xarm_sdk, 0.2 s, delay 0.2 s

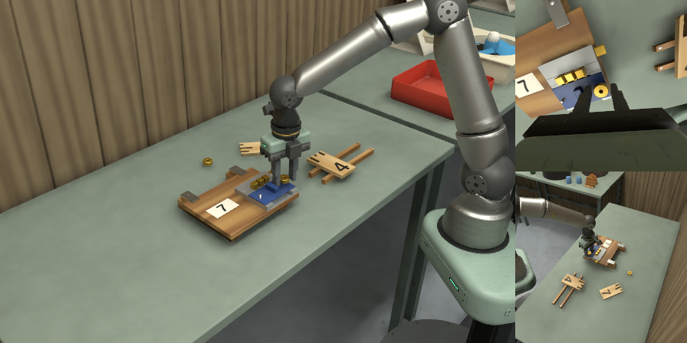R 470 -160 893, 0 1 -100, -95 -32 0, 35. Base. Camera 764 920 1641, -17 -82 -55, -98 21 0
arm.set_servo_cartesian([469.8, -160.1, 893.3, 179.9, 0.4, -71.1])
arm.set_gripper_position(272)
base.move(0.0, 0.0, 0.0)

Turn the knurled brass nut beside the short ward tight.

arm.set_servo_cartesian([468.9, -160.1, 893.4, 179.9, 0.3, -22.6])
base.move(-0.1, 0.0, 0.0)
